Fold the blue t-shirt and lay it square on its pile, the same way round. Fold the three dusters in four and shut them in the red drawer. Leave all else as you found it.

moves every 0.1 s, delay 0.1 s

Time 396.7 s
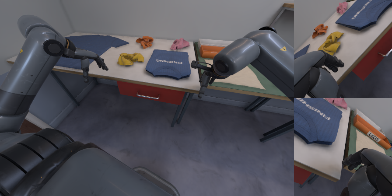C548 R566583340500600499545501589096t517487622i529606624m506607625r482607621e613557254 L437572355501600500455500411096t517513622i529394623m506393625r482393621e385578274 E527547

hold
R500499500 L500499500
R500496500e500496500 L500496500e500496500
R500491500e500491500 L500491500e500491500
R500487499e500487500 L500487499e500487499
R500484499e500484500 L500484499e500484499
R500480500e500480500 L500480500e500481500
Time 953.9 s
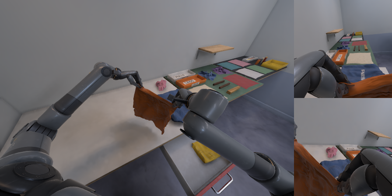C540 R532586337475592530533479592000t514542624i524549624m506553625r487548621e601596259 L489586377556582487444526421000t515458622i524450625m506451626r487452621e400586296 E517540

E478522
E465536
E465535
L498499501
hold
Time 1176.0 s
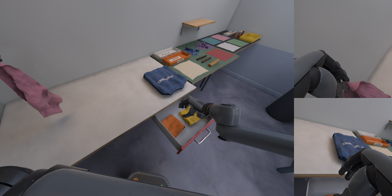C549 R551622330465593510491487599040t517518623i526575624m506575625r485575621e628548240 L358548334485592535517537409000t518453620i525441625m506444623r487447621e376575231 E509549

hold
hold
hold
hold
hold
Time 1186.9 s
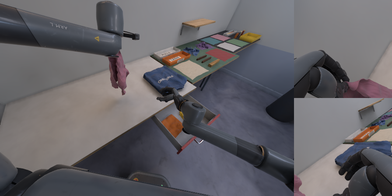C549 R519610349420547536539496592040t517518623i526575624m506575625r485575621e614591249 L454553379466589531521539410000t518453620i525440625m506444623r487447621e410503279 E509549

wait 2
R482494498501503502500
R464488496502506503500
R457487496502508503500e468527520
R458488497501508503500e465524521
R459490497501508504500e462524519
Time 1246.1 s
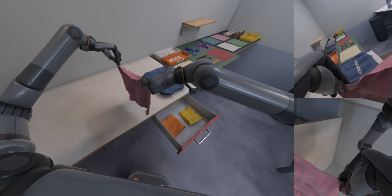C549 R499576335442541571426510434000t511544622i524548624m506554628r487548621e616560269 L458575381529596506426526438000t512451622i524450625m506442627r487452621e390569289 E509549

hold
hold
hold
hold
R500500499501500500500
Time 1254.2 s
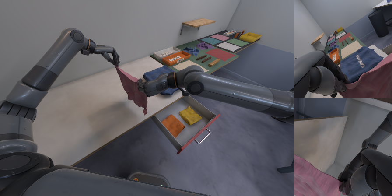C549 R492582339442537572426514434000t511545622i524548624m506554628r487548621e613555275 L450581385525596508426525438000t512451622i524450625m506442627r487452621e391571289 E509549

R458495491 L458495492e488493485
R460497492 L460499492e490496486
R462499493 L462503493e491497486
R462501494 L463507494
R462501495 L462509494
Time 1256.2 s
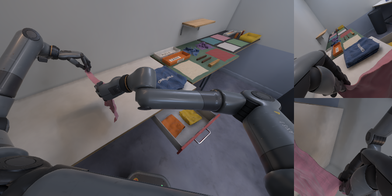C549 R452580332442537572427514434000t511545622i524548624m506554628r487548621e583566296 L410585378525597508426524437000t512451622i524450625m506442627r487452621e382568276 E509549

hold
hold
hold
hold
hold
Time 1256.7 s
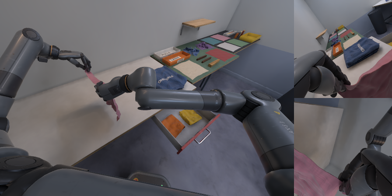C549 R452580332442537572427514434000t511545622i524548624m506554628r487548621e583566296 L410585378525597508426524437000t512451622i524450625m506442627r487452621e382568276 E509549

hold
hold
hold
hold
hold
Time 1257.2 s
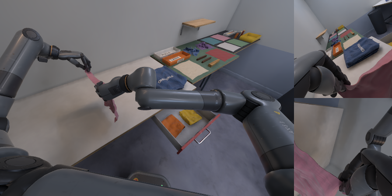C549 R452580332442537572427514434000t511545622i524548624m506554628r487548621e583566296 L410585378525597508426524437000t512451622i524450625m506442627r487452621e382568276 E509549

hold
hold
hold
hold
hold
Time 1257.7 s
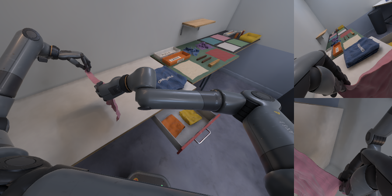C549 R452580332442537572427514434000t511545622i524548624m506554628r487548621e583566296 L410585378525597508426524437000t512451622i524450625m506442627r487452621e382568276 E509549

R505507499 L504507499
R511514498 L511514498
R525516496 L524516496
R538516495 L537514495e499507493
R548516494 L547513494e500507496
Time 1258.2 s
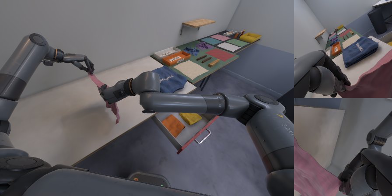C549 R459586331442537572427514434000t511545622i524548624m506554628r487548621e593568291 L417591377525596508426524437000t512451622i524450625m506442627r487452621e383572274 E509549

R551515495 L551512495e502507500
R547517499 L547513499e505508505
R540519503 L540513503e507508509
R535521506 L535515507
R530520507 L531514508
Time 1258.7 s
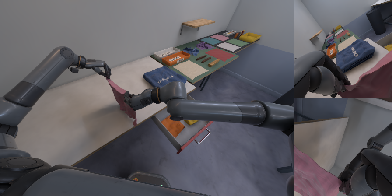C549 R482594330442537572427514434000t511545622i524548624m506554628r487548621e608560280 L439597376525597507426524438000t512451622i524450625m506442627r487452621e384575276 E509549

R519512505 L519508505
R508504502
hold
L499500499
hold
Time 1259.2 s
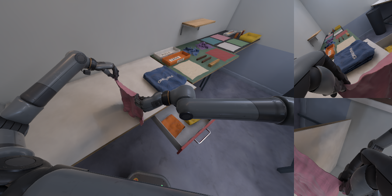C549 R491600332442537572426514434000t511545622i524548624m506554628r487548621e612550276 L448601378525596508426524438000t512451622i524450625m506442627r487452621e387577279 E509549

R500500500 L500500500
hold
hold
hold
hold
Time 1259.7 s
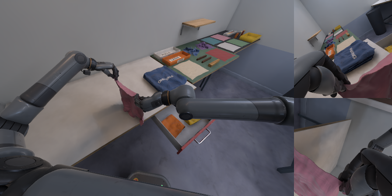C549 R490600332442537572426514434000t511545622i524548624m506554628r487548621e612550276 L448601378525596508426524438000t512451622i524450625m506442627r487452621e387577279 E509549

hold
hold
hold
hold
hold
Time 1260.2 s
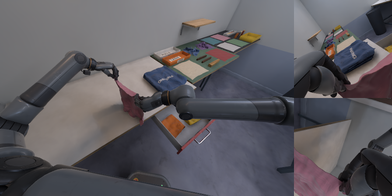C549 R490600332442537572426514434000t511545622i524548624m506554628r487548621e612551276 L448601378525596508426524438000t512451622i524450625m506442627r487452621e387577279 E509549

hold
R489512489498500503500 L489509489498500503500
R478524478495500506500 L478519479495500506500
R474527474494500507500 L474522475494500507500
R475524476494500507500 L475521476494500507500
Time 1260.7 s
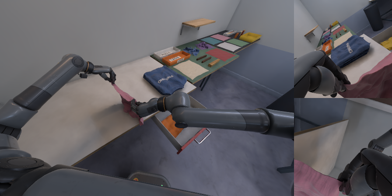C549 R484606326440538570426507433000t511544622i524548624m506554628r487548621e611563276 L442606372520598503425517437000t512451622i524450625m506442627r487452621e384576275 E509549

R477523478495500507500 L477520479494500507500
R479523480495501506500 L479520481495500507500
R480521481495500506500 L480519482495500506500
R480518482495500506500 L481518482495500506500
R481517483495500506500 L482517484495500506500
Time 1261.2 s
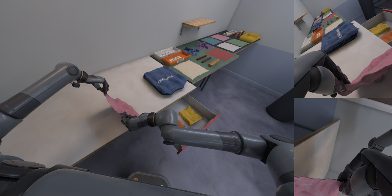C549 R472618315435537567426492433000t511544622i524548624m506554628r487548621e604589269 L430617361508599493424502435000t512451622i524450625m506442628r487452621e379573266 E509549

R483515485495500506500 L484516486495500506500e496491494
R490510491 L490510492
R497503496499500501500
hold
hold
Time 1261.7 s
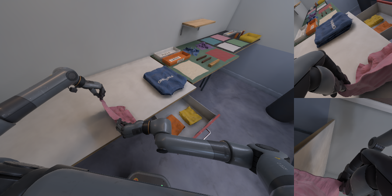C549 R466623309433537565427483434000t511544622i524548624m506554628r487548621e599599265 L424623356502599488424494436000t512451622i524450625m506442628r487452621e378571262 E509549

hold
R500500500
R501501500
hold
hold
hold
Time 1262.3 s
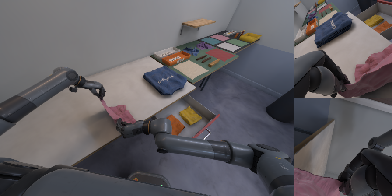C549 R466623309433537565427483434000t511544622i524548624m506554628r487548621e599599265 L424623356502599488424494436000t512451622i524450625m506442628r487452621e378570263 E509549

R505510504496500505500 L506511505496500505500
R511520510492500509500 L513521511493500509500
R515522516493500508500 L516522516494500508500
R516519518496500505500 L515519516496500505500
R514516515497500503500e496472524 L515516513497500504500
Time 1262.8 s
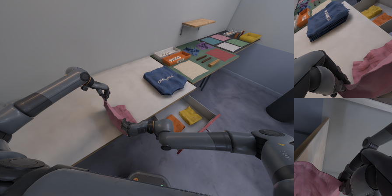C549 R471631313430535562429470436000t511544622i524548624m506554628r487548621e601588273 L429631360493598480425481437000t512451622i524450625m506442628r487452621e381574271 E509549

R512515513497500503500e494478520 L515515511498500504500
R510516513497499501500e492485516 L516516510501501504500
R509519513497498498500 L517519509504501504500
R506520512497498497500 L517520508505501505500
R504519511497499497500 L516520506505502504500
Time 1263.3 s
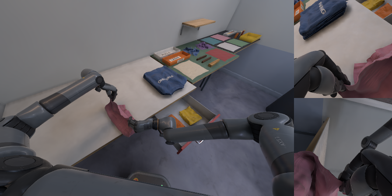C549 R477640321428538559430466437000t511544622i524548624m506554628r487548621e597577284 L437640366485597481426476438000t512451622i524450625m506442628r487452621e389580280 E509549

R502512506498499498500 L510512504504501502500
hold
hold
hold
hold
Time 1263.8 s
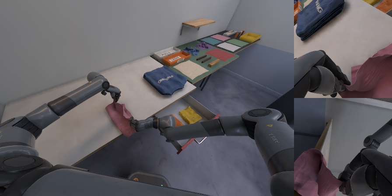C549 R478645324429541557430466437000t511544622i524548624m506554628r487548621e594577287 L441644368482597485426477438000t512451622i524450625m506442628r487452621e391583282 E509549

hold
hold
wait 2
R501505503500500498500 L507506499504502503500
R502510505501500495500 L514511499508503505500
R502511506502499494500 L516513498509504506500
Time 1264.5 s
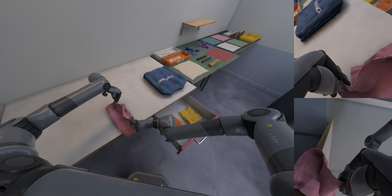C549 R478646324429542557430468437000t511544622i524548624m506554628r487548621e594577287 L443646367479597489425477438000t512451622i524450625m506441628r487452621e391584281 E509549

R502510505502499495500 L514512498509504506500
R501510504502500495500 L511513498509503505500
R501511503502500495500 L509513498509503505500
R501512502501500496500 L506513499506502503500
R501513502 L504513500
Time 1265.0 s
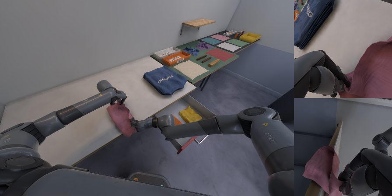C549 R479652327433547558428477435000t511544622i524548624m506554628r487548621e592577288 L449652367470595506423479440000t512451622i524450625m506441628r487452621e393589279 E509549

R501512501 L502511501
R500509500 L501509500
L500505499
R500501500
L500501501
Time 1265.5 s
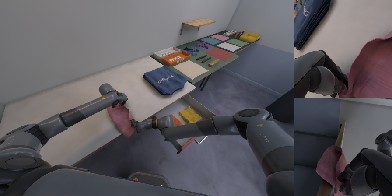C549 R479657327434547558427478435000t511544622i524548624m506554628r487548621e589579288 L449657367470595507423480440000t512451622i524450625m506441628r487452621e394591279 E509549

L499501502
R499500502 L497501504
R498500503 L496501506
R498501504 L494501507
R497501504 L493501508t510469483i498520490m500519491
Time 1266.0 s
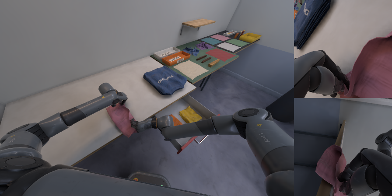C549 R478657328434547558427478435000t511544622i524548624m506554628r487548621e589579289 L448657369470595507423480440000t512451622i524450625m506441628r487452621e395591280 E509549

R497500504 L492501511t510466480i498522488m500520490
R496500505 L492501513
R496501506 L492501513
R496500506 L491501513t509471485i498519491m500519491
Re495497504 L494501509t510467482i498521489m500520490
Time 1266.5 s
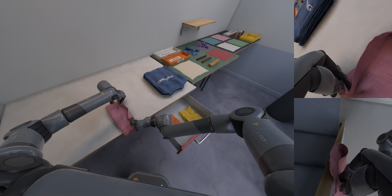C549 R477657330434547558427478435000t511544622i524548624m506554628r487548621e587579290 L444657375470595507423480440000t512451622i524450625m506441628r487452621e396590282 E509549

Lt510466481i498522489
hold
R500501500
hold
R500500500
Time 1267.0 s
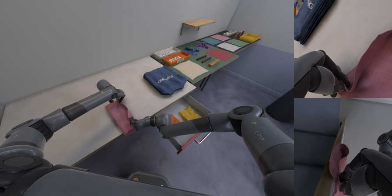C549 R476657331434547558427478435000t511544622i524548624m506554628r487548621e585578291 L443657377470595507423480440000t512451622i524450625m506441628r487452621e397590283 E509549

R501495498
R502491495500500501500
R506492490498501504500
R509496487496502507500 L499500500
R507498489496502507500 L500498500496500500500
R504500494497502506500 L501495500493499499500
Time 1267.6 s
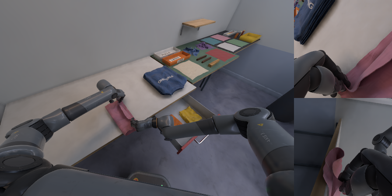C549 R479654327432545558428472437000t511544622i524548624m506554628r487548621e590579288 L443657377470595507423480440000t512451622i524450625m506441628r487452621e397590283 E509549

R503501497497501505500 L501493500491498499500
R503501497498501505500 L501493499491498499500
R503500496499501503500 L503494499491498499500
R504501495 L503497498491498499500
R505502494 L505499496491498499500
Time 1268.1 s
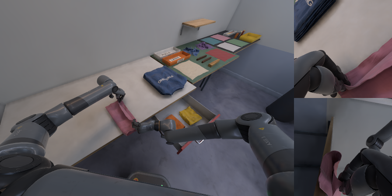C549 R480654324430542558429463440000t511544622i524548624m506554628r487548621e592581286 L444654375471595491424472441000t512451622i524450625m506441628r487452621e399588288 E509549

R505503493 L505500495492498499500t509472485i499518491m500518491
R503502495 L503500497495498499500t508479491i499514494m500516493
L501499499t507485495i499510496m500514494
L500499500t507485494
hold
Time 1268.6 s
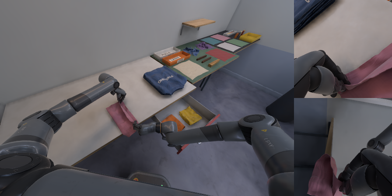C549 R482655322430542558429463440000t511544622i524548624m506554628r487548621e593582284 L446654373473594480426466442000t511451622i524450625m506441628r487452621e402588291 E509549

hold
hold
Li499510496
L501500500
hold
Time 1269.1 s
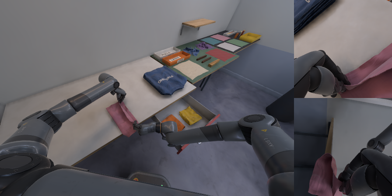C549 R482655322430542558429463440000t511544622i524548624m506554628r487548621e594582284 L446654373473594480426466442000t511452622i524451625m506441628r487452621e402588291 E509549

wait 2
Lt507487496i499508497m500512494r500499500
L499499499t506501500i500495501m500503496r499492500
Lt506516501i501486500m500494496r499485500
Lt506522501m500492497r499484500
Lt507522501i502481499m500493498
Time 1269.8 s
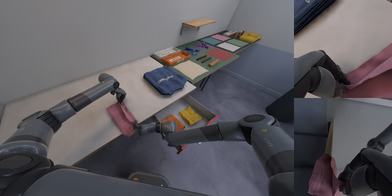C549 R482655322430542558429463440000t511544622i524548624m506554628r487548621e594582284 L446654373473594480426467442002t514460623i524445625m506438625r486441621e402587291 E509549

Lt502511500i501490500r499494500
Lt500503500i500496500m500499500
Lt499499500
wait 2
L499500499
hold
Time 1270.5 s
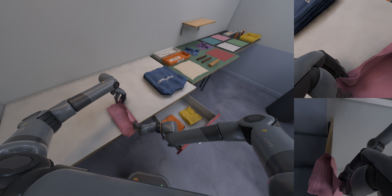C549 R482655322430542558429463440000t511544622i524548624m506554628r487548621e594582284 L446654373473594480426466442025t517474624i525433624m506433625r486433621e402587291 E509549

L499499497501501501500
L500499493504503504500
L500499490506504505500
L501499490507504505500
L501501492506503504500
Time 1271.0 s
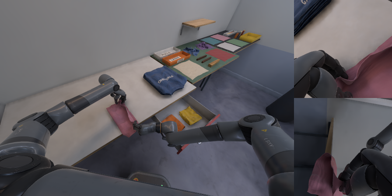C549 R482655322430542558429463440000t511544622i524548624m506554628r487548621e594582284 L445653370468594487425466443025t517474624i525433624m506433625r486433621e398587287 E509549

L500504496
L500505500
L500506500
L500504500
hold
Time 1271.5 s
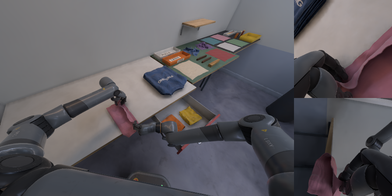C549 R482655322430542558429463440000t511544622i524548624m506554628r487548621e594582284 L445655369465593491425467443025t517474624i525433624m506433625r486433621e397588286 E509549

L499500502
L498500504
L497500505
L496500505
L495500506i500500501
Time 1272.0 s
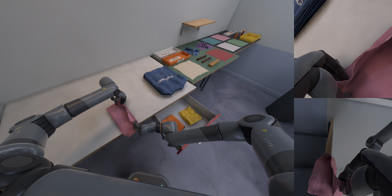C549 R482655322430542558429463440000t511544622i524548624m506554628r487548621e594582284 L445656370465593491425466443024t517474624i525433624m506433625r486433621e398588287 E509549

L495500507
L496500506
L498501503i500499500
L499501501
Li500498500
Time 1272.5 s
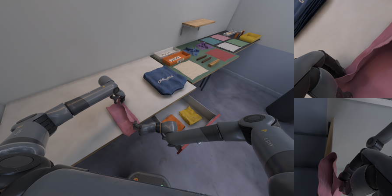C549 R482655322430542558429463440000t511544622i524548624m506554628r487548621e594582284 L443656373465593491425466443024t517474624i525434625m506433625r486433621e399588288 E509549

hold
hold
Li500498500
R501500501t510531484i499482491m500484491r500502500 L500499500501500497500
Rt507512494i500496497m500496495r499508501 L499495500503500492500
R502500501t506490500i501513501m500511498r499516501 L499493501504499488500
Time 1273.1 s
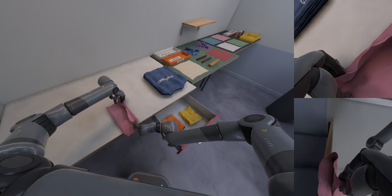C549 R482655322430542558429463440000t511544622i524548624m506554628r487549621e593582284 L443655373468595492424470443025t517474624i525432625m506433625r486433621e399588288 E509549

R502500501t505481501i502518501m500509496r498519501 L499493501505499486500i500501500
R502500501t506478503i502520501m500512498r499512500 L501495501505499486500i500501500
R502500501t502486501m500507499r499506499 L502496502505499487500
R502500501t500496501i500504500 L504497503505500488500
R502500501t500501500 L506498503505500488500
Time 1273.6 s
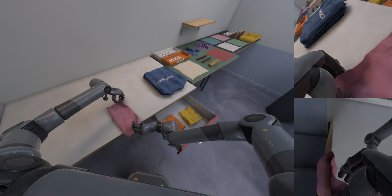C549 R483655323430542558429463440028t517524624i526569625m506569624r486568621e594581284 L444653375492600501420494440024t517474624i525433625m506433625r486433621e394589281 E509549

R502500500i500499500m500499501 L508499504505500488500
R503500500 L508499504505500489500
R504500498 L509499505505500489500
R506499496502500498500 L512500506505500491500
R508499492503500497500 L514501507505500492500
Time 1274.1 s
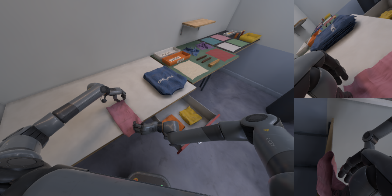C549 R485655323430542558429463440026t517526624i525568625m506568625r485569621e595581284 L449652377513599510421517441024t517474624i525433625m506433625r486433621e394592277 E509549

R510498489503500496500e512493494 L514500508506500492500
R511497486503500495500 L513495508505500494500
R510496484505500494500 L511487506503500496500
R509496482506500494500 L508476505502500498500
R509495481506500493500 L506467504501500498500e493489504
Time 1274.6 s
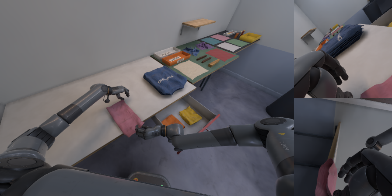C549 R490654316434544561426475438026t517526624i525568625m506568625r485569621e602578279 L456649381524596518424529442024t517474624i525433625m506433625r486433621e397596278 E509549

R507495481505501493500t500494500i500505500m500506500r500505500 L503463502500500500500
R504496481504503494500t500489500i501511500m500511500r499511500 L499464499498500503500
R501496481504505495500t500489500m500511500r499510500 L495466495496500505500
R498495480503506496500 L491465492496500506500
R499496485502505497500i500502500 L491472492497500505500
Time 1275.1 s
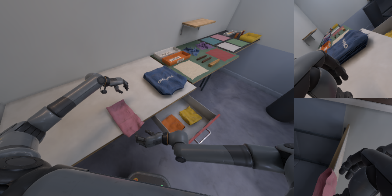C549 R492651306442545568421489440047t517515624i526578625m506579625r485579621e611586261 L456630381520597515423525442024t517474624i525433625m506433625r486433621e393588279 E509549

R501498493502503498500i500501500 L494486496
hold
L500502502
hold
hold
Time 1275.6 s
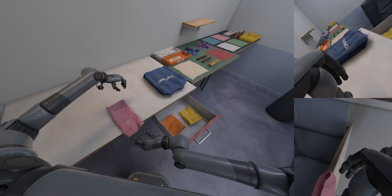C549 R493650303446545571418492443050t517513624i527580625m506580625r484580621e612595246 L454624380517598513422521441024t517474624i525433625m506433625r486433621e390584279 E509549

R500500499
R500500499 L500499499
hold
hold
hold
